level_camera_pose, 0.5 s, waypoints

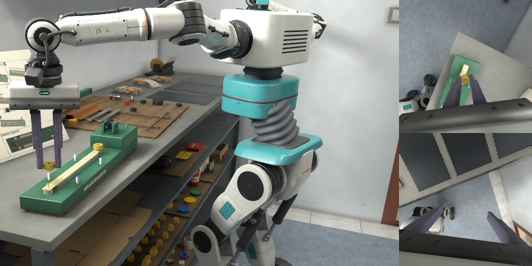R 236 230 1912, 0 100 0, 72 0 69, 128. L -297 331 794, -1 100 1, -96 -1 -29, 24. Base. Camera 428, 2 30 95, 100 -5 0
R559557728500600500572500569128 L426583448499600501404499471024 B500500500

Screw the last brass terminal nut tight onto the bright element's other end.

L426585443499600500412500453000
